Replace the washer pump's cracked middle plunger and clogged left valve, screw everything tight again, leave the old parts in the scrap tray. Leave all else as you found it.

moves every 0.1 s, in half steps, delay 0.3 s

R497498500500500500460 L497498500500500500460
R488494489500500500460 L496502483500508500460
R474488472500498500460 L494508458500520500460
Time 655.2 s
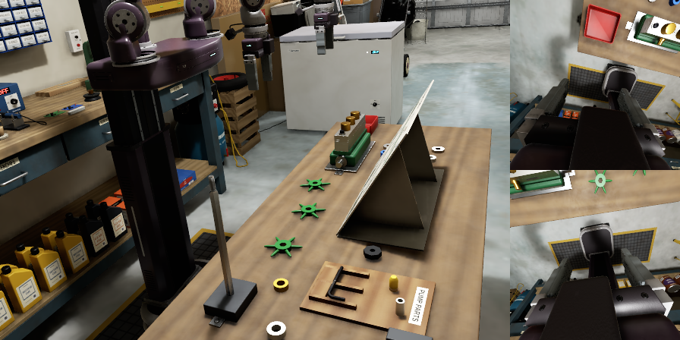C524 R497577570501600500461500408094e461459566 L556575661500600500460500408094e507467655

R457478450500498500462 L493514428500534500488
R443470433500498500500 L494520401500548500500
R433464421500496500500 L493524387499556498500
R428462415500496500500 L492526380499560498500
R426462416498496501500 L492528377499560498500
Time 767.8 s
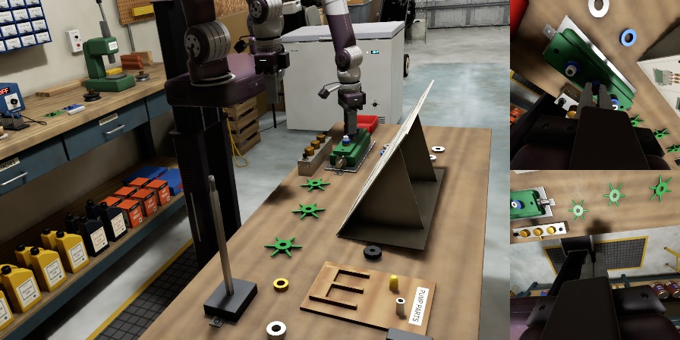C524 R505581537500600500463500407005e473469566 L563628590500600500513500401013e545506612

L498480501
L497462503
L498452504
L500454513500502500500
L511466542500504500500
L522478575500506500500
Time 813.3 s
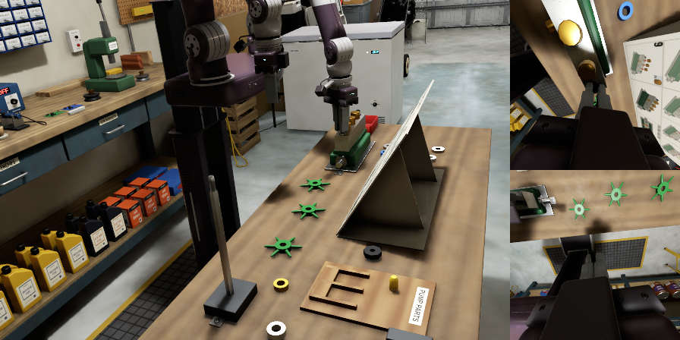C524 R505581538500600500463500407005e473469567 L553618569501600500545500411010e534502604

L501500502500618500500
L500500500500618500500
L500500500500620500500
L500500500500618500500
L500500500500620500500
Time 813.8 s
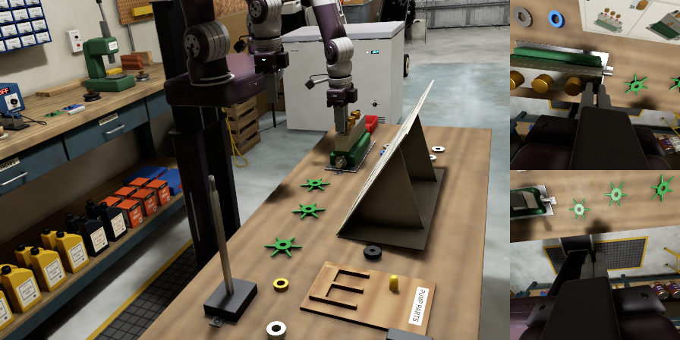C524 R505581538500600500463500407005e473469567 L553618570500600500441500419010e535502604

L500500500500620500500
L499500498500618500500
L497500500500618500500
L497500500500618500500
L497500500500620500500
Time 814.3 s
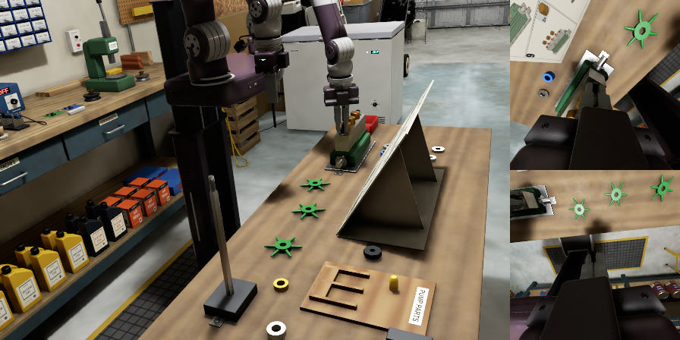C524 R505581538500600500463500407005e473469567 L553618570500600500401500516010e535502604

L497500500500620500500
L497500500500620500500
L497500500498618501500
L496500501498620501500
L496500501500620500500
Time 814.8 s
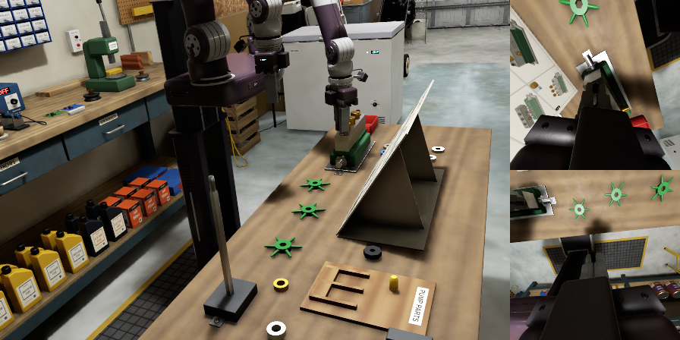C524 R505581538500600500463500407005e473469567 L553618570500600501469499595010e535502604

L497500503500610500500
L497500503498568501500
L497500503498526501500
hold
hold
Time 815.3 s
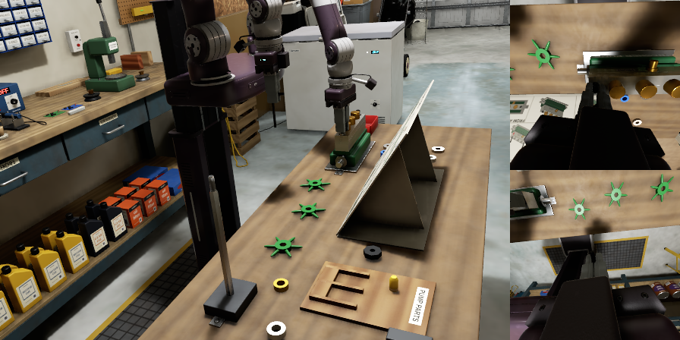C524 R505581538500600500463500407005e473469567 L553618569500600500566499575010e534502604

L497498503500486500510
L496498501500466500507
L497498500500432500500
L500498500500400500500
L501498502500384500500
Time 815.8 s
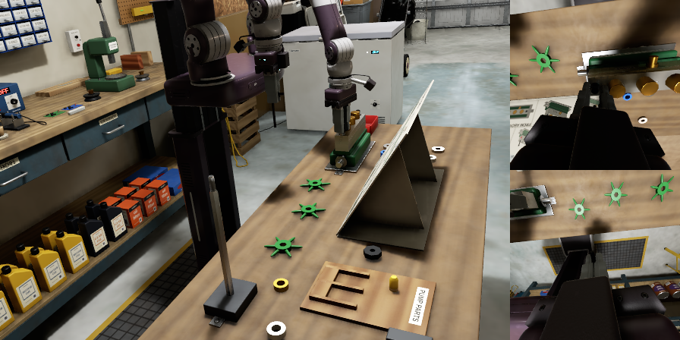C524 R505581538500600500463500407005e473469567 L553618569500600500565500576020e534502604

L500498503499382498500
L498498501499382498500
Re500502500 L498498501500382500500e503496495
L500498503500382500500
L498500504500380500500
